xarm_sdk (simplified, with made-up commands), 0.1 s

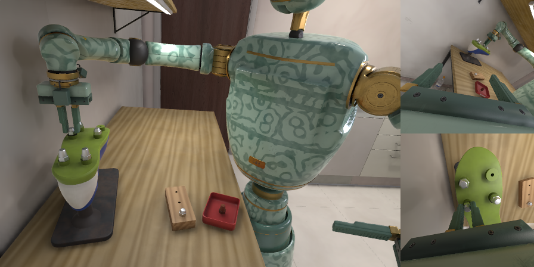R 574 -351 224, 1 -1 -100, -81 59 -1, 17. L 457 302 202, 39 -91 -15, -81 -42 40, 110. Base. Camera 780 278 497, -70 -59 -41, -67 74 8
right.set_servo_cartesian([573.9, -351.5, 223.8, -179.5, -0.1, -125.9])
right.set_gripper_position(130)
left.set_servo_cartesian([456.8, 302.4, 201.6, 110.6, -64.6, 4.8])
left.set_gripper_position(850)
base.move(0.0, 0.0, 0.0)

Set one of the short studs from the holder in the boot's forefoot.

right.set_servo_cartesian([574.4, -351.4, 222.3, -179.5, -0.1, -144.9])
right.set_gripper_position(87)
left.set_servo_cartesian([456.8, 302.2, 201.6, 110.6, -64.7, 4.8])
